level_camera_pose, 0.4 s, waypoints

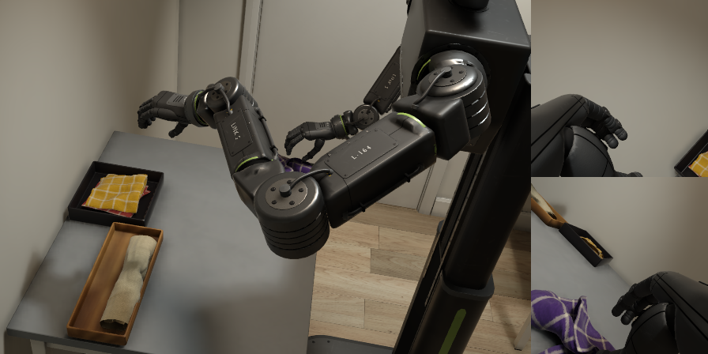R 195 1036 1381, -43 90 -3, -90 -43 -6, 37, tips 13 15 104, 18 64 106, 3 64 105, -11 65 102, -23 66 92. L -121 741 1043, -29 92 27, 86 37 -35, 35, tips 13 -15 104, 18 -63 105, 3 -63 105, -11 -64 102, -23 -65 92. Base. Camera 1111, 7 63 77, 99 -11 0
R549759595457590497410457494037t500500500i500500500m500500500r500500500l500500500 L470685511471592527586537465035t500500500i500500500m500500500r500500500l500500500 B500500500

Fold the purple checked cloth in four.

R544768593442581500419442500036i500499500m500498500r500498500l500499500
